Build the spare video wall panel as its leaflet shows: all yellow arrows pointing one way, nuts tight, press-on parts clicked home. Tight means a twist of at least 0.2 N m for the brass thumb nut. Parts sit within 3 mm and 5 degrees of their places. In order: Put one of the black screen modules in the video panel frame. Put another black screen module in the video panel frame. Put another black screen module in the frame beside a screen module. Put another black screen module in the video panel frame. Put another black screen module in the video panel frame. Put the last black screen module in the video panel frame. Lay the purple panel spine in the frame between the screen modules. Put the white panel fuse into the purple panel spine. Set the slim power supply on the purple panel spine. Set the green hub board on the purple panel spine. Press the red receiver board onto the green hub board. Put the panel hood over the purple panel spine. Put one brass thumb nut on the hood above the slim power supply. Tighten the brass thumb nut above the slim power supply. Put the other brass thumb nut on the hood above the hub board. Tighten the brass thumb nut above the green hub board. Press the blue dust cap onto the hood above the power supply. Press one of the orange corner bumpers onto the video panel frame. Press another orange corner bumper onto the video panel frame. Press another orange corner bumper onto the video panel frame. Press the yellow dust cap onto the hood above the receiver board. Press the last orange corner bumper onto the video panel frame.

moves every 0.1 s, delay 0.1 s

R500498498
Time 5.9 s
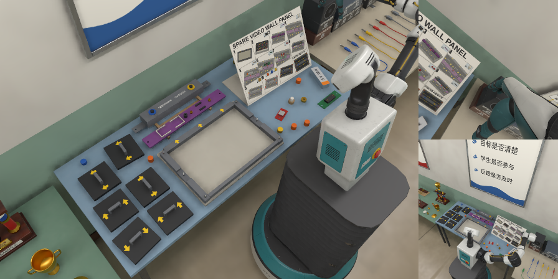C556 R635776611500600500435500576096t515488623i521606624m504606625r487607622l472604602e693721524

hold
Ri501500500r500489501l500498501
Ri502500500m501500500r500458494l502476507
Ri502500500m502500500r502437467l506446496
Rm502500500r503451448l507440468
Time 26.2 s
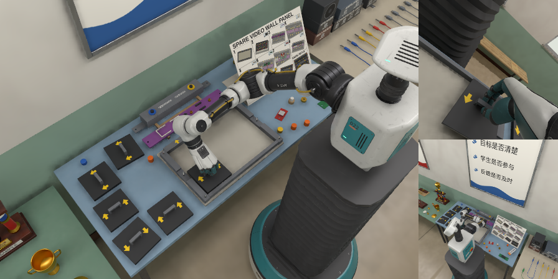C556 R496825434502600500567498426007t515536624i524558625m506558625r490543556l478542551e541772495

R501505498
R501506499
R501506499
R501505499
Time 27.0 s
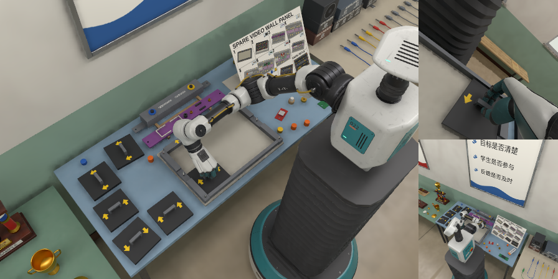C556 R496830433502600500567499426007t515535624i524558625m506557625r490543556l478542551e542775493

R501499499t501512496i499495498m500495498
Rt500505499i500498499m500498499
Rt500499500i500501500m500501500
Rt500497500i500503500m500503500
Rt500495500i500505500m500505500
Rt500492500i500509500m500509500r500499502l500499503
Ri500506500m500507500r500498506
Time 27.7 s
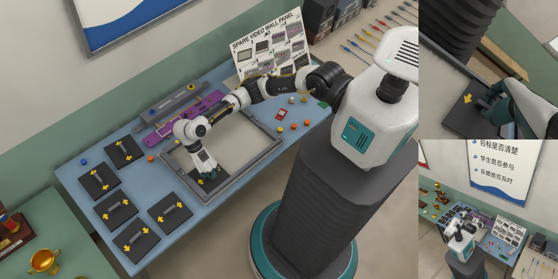C556 R496830433502600500567498426019t515529625i524564625m506564625r490543556l478541552e542775493

Rt500497500r500499504l501497504
Rr500497504l501499504
Rr500498504l500500503
R501497500l500500503
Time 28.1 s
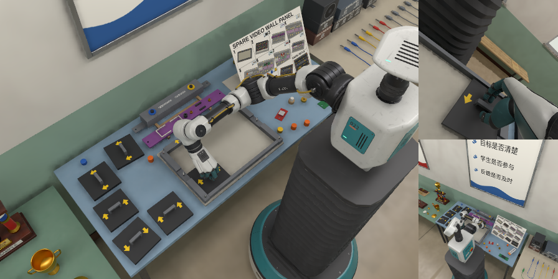C556 R496830433502600500567498426026t515526625i524567625m506568625r490539563l479539557e542775493

R501490500
R501481499r500501502
R500477495500499500500l500500501
R499477489499497500500
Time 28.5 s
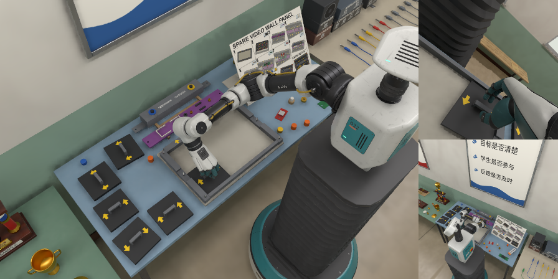C556 R496824433502600500567498426026t515526625i524567625m506568625r490540565l478539559e540772495

R498482484500495500500
R498489481500494500500
R499495486500496500500
R500497494500498500500
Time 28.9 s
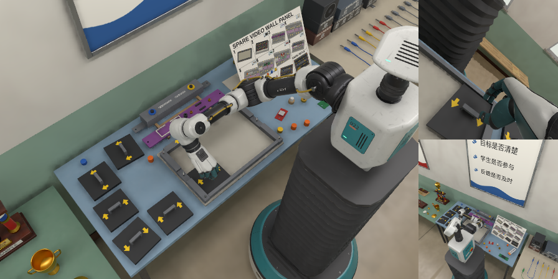C556 R495819427502600499572498431026t515526625i524567625m506568625r490540566l478539559e538776487

hold
hold
hold
hold
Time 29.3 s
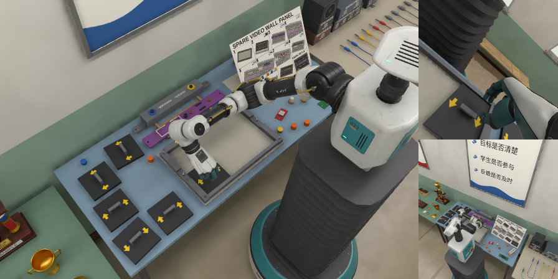C556 R495819427502600499573498431026t515526625i524567625m506568625r490540566l478539559e538776487

hold
R500500499
hold
hold
hold
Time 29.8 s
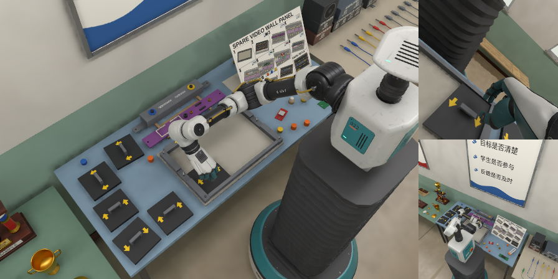C556 R495820426502600499573498431026t515526625i524567625m506568625r490540566l478539559e538776486

B501500500
B505500500
B511500500
B518500500
B524500501
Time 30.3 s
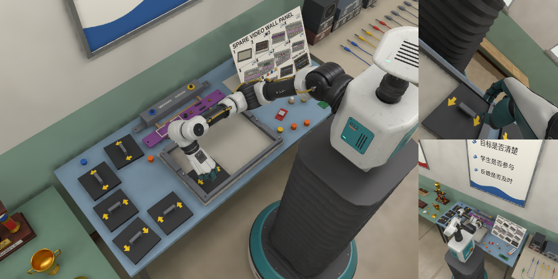C556 R493819425502600499573498431026t515526625i524567625m506568625r490540566l478539559e535776483

B529500501
B534500500
B538500500
B542500501
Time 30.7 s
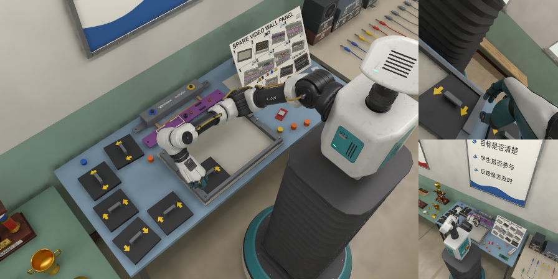C556 R482819416502600499573498431026t515526625i524567625m506568625r490540566l478539559e523776474

B545500501
B548500501
B550500501
B550500501
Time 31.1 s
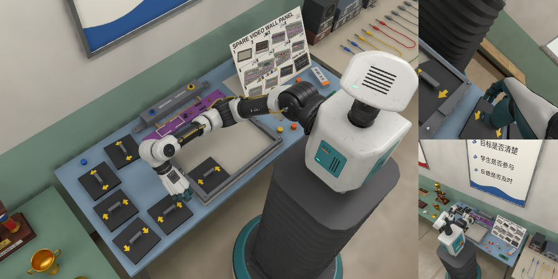C556 R467819402502600499573498432026t515526625i524567625m506568625r490540566l478539559e507776460

B550500500
B549500500
B548500501
B546500501
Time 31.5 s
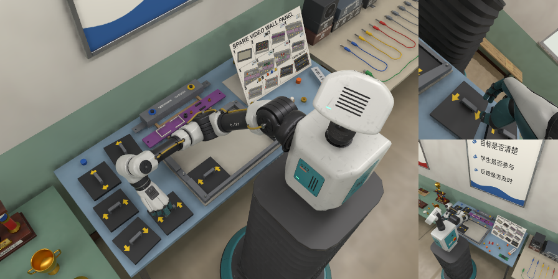C556 R450820388502600499573498432026t515526625i524567625m506568625r490540566l478539559e491776446

B542500501
B538500500
B534500500
B529500501
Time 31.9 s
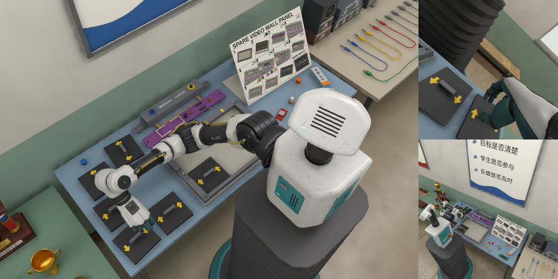C556 R436820376502600499573498432026t515526625i524567625m506568625r490540566l478539559e478776435

B524500501
B518500500
B511500500
B505500500
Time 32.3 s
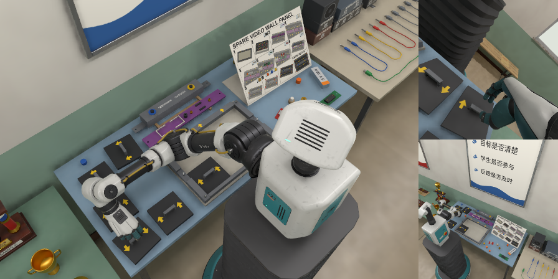C556 R429820369502600499573498432026t515526625i524567625m506568625r490540566l478539559e471776430

hold
hold
hold
hold
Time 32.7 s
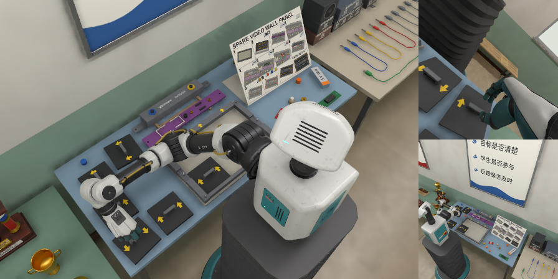C556 R429819369502600499573498432026t515526625i524567625m506568625r490540566l478539559e471776429

R502508499500500501500
R504517500501499502500
R504522500
R503521499
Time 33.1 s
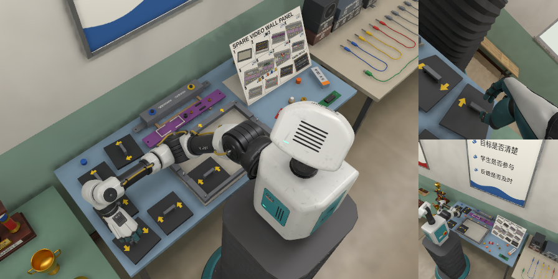C556 R429825369501600500574500432026t515526625i524567625m506568625r490540566l478539559e474779427

R502519499500500501500
R501516500
R501509500
hold
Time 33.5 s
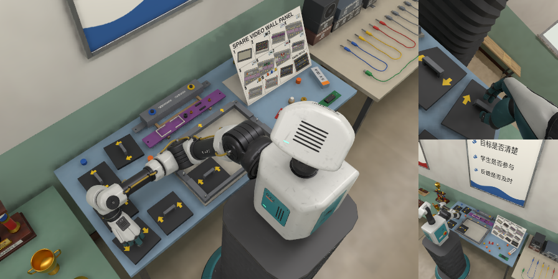C556 R429833369500600500574500432026t515526625i524567625m506568625r490540566l478539559e476782425

hold
hold
Rt500506500i500496500m500495500
hold
Rt500506500i500496500m500495500
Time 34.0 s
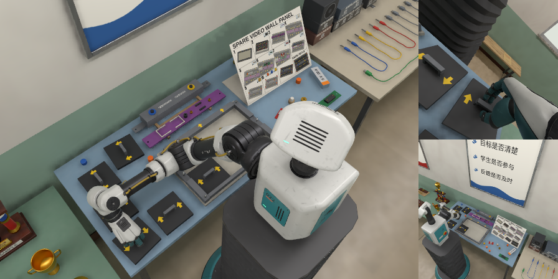C556 R430833369500600500574500432018t515530625i524564625m506564625r490540566l478539559e476782425

Rt500505500i500496500m500495500
Rt500505500i500496500m500495500
Rt500505500i500496500m500495500
Rt500501499i500496500m500499499
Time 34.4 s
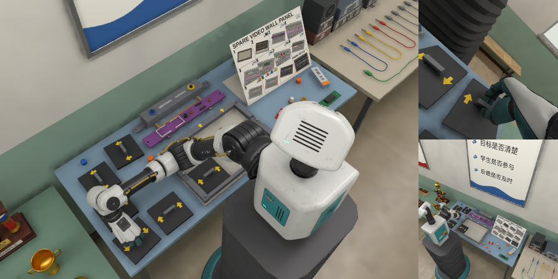C556 R430833369500600500574500432009t515535625i524559625m506559626r490540566l478539559e476782425

Rt500503499i499500500m500498499
Rt500509497i499498499m500496498r500500499
Rt501514496i499496498m499494498r500500497l501500497
Rt501517495i499493498m499492497
Rr500500497
R501493499t501515495r500500497l501501498
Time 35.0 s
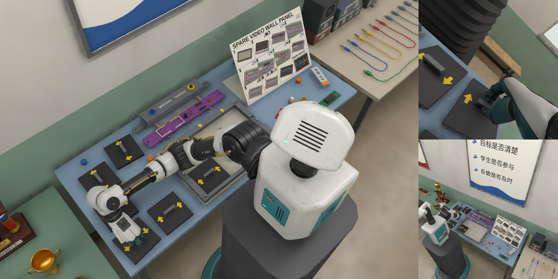C556 R429833369500600500574500432007t515537625i523559625m506559626r490540563l479539557e476782425

R501483499l501501498
R500472499500503500500r500500497l500501498
R500464499500507500500
R500468497500515500500i499493497r500501497l500500498
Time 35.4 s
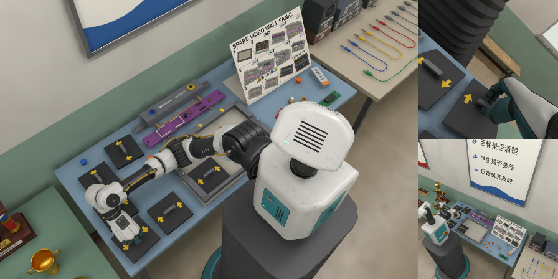C556 R429825369500600500572500430007t515537625i523559626m506559626r490540560l479540554e473777430

R499481495500523500500
R498492494500529500500l500501498
R498496494499531500500r499501499
R498497493499531500500
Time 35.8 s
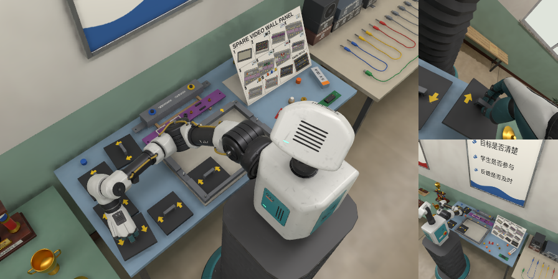C556 R428818367500600501544501410007t515537625i523559625m506559626r491541557l479541552e474768442

R498498493500532500500
R497498494500531501500r500501499l500501499
R496499495500531501500
R494498498499531501500
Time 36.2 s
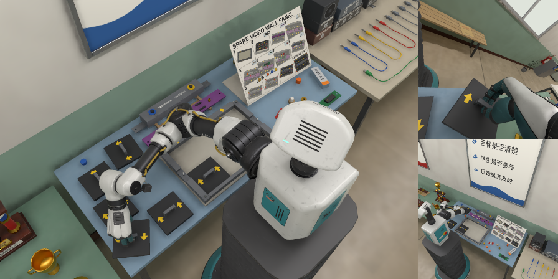C556 R427818365500600501500501400007t515537625i523559625m506559626r490542556l478542551e477764449

R490498502499531500500
R484497508500531500500
R478496516500532500500
R473495521500532501500
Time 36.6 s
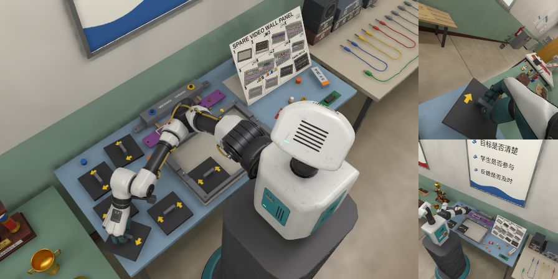C556 R422818367500600500456500410007t515537625i523559625m506559626r490542556l478542551e480760453

R471495523500531501500
R471496523500531500500
R472495522501531500500
R472495522501531500500
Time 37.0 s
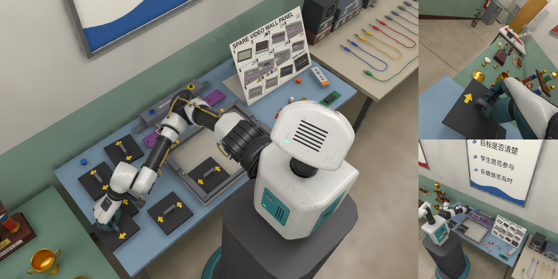C556 R409817378500600500421500439007t515537625i523559625m506559626r490542556l478542551e479757455

R474495521500530500500
R478496518500525501500
R483497513501519501500
R490497508501512500500
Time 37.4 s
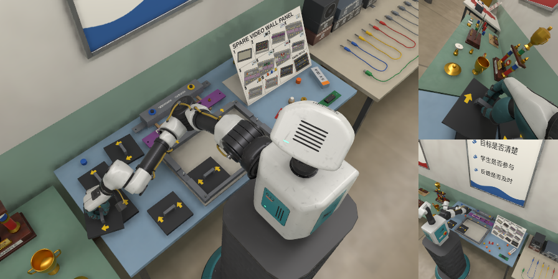C556 R399815386500600499404499474007t515537625i523559625m506559626r490542556l478542551e480764451

hold
hold
R501499499
hold
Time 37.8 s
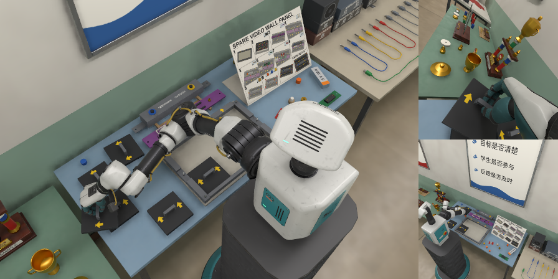C556 R397815388500600500402500481007t515537625i523559625m506559626r490542556l478542551e480765450

hold
B499501495
B498502487
B497502478
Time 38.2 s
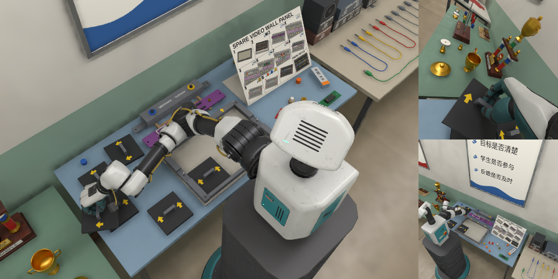C556 R398815389500600500402500482007t515537625i523559625m506559626r490542556l478542551e482766451

B495503468
B493505459
B492507452
B491507444
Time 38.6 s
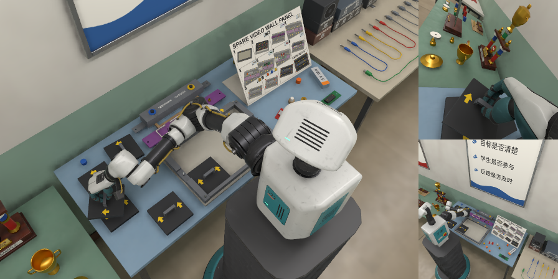C556 R404815406500600500400500492007t515537625i523559625m506559626r490542556l478542551e496766459

B490508438
B490509431
B489509427
B488510424
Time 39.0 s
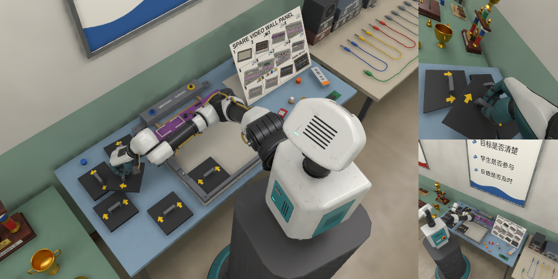C556 R422815434500600500401500512007t515537625i523559625m506559626r490542556l478542551e523765469

B488510421
B488510421
B488510420
B488511420
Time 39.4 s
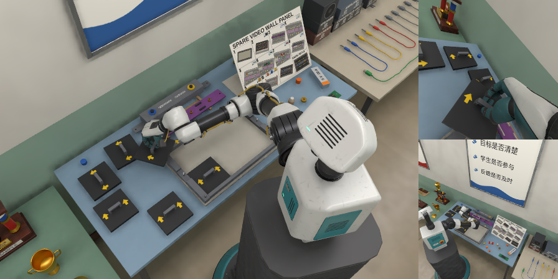C556 R450815463500600500407500536007t515537625i523559625m506559626r490542556l478542551e557765473

B488510423
B488510426
B489509430
B490508435
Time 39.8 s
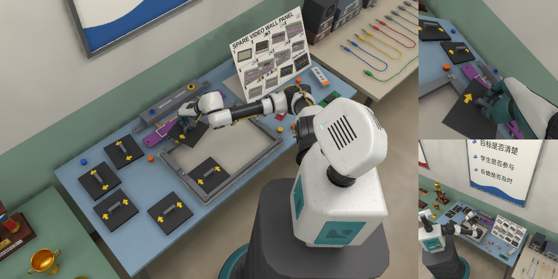C556 R483815484500600500417500556007t515537625i523559625m506559626r490542556l478542551e588765469

B491508439
B492507447
B493505455
B494504463
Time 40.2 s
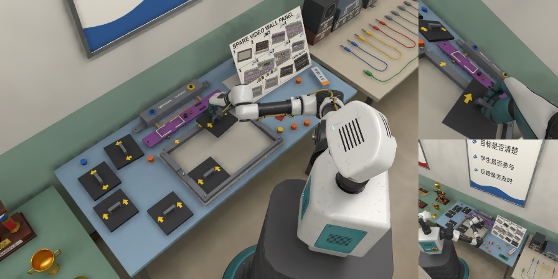C556 R511815495500600500428500570007t515537625i523559625m506559626r490542556l478542551e610765462

B495504471
B497503481
B499501491
hold
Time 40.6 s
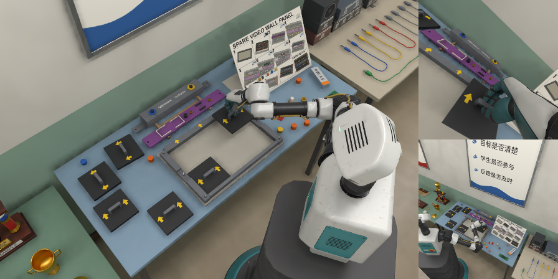C556 R523815498500600500434500575007t515537625i523559625m506559626r490542556l478542551e618765458

hold
hold
hold
hold
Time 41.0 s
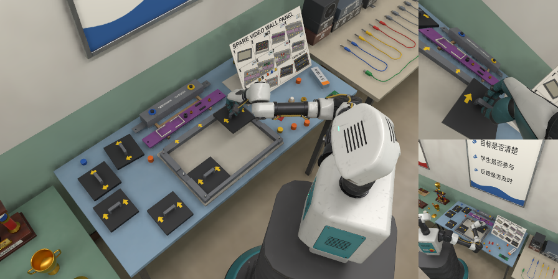C556 R523815498500600500434500575007t515537625i523559625m506559626r490542556l478542551e618765458

R498501500
R497505501
R497507500
R499507499
